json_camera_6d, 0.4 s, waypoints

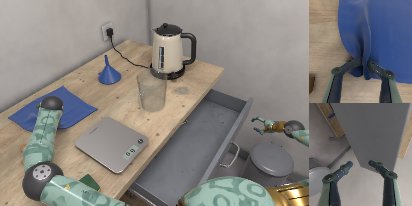R 435 95 970, -42 -1 91, -33 -93 -17, 26, tips 0 -19 96, 0 18 97. L -384 88 832, -39 45 81, 58 -56 59, 2, tips 0 11 94, 0 -2 91. Camera 783, -3 -75 -66
{"right": {"position": [0.435, 0.095, 0.970], "rotation": [-0.842, 0.372, -0.391, -0.333, -0.928, -0.166], "gripper": 0.026, "thumb": [0.000, -0.019, 0.096], "index": [0.000, 0.018, 0.097]}, "left": {"position": [-0.384, 0.088, 0.832], "rotation": [-0.717, -0.695, 0.045, 0.581, -0.560, 0.591], "gripper": 0.002, "thumb": [0.000, 0.011, 0.094], "index": [0.000, -0.002, 0.091]}}

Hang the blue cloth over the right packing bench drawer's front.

{"right": {"position": [0.435, 0.095, 0.970], "rotation": [-0.842, 0.372, -0.391, -0.333, -0.928, -0.166], "gripper": 0.026, "thumb": [0.000, -0.019, 0.096], "index": [0.000, 0.019, 0.097]}, "left": {"position": [-0.381, -0.011, 0.776], "rotation": [-0.428, -0.903, -0.024, 0.833, -0.405, 0.377], "gripper": 0.000, "thumb": [0.000, -0.017, 0.072], "index": [0.000, 0.027, 0.063]}}
